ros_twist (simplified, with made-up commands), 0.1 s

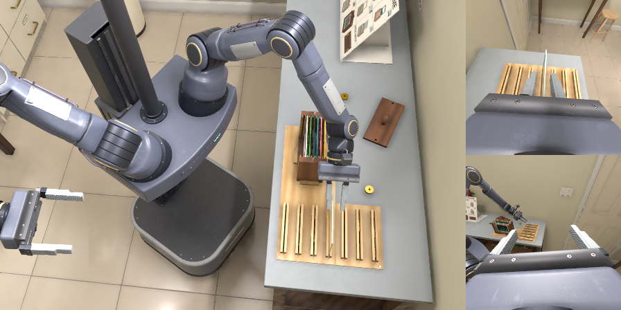R 230 -433 1313, 78 59 -21, 62 -77 16, 110. L 603 61 949, 41 -70 -59, -86 -51 0, 28. Base. Camera 731 -474 2169, -33 36 -87, 80 60 -6

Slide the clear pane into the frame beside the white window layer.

right_twist: {linear: {x: 0.000, y: 0.000, z: 0.000}, angular: {x: 0.00, y: 0.00, z: 0.00}}
right_gripper: {position: 0.110}
left_twist: {linear: {x: 0.034, y: -0.052, z: -0.042}, angular: {x: 0.00, y: 0.00, z: 0.00}}
left_gripper: {position: 0.028}
cmd_vel: {linear: {x: 0.000, y: 0.000}, angular: {z: 0.00}}
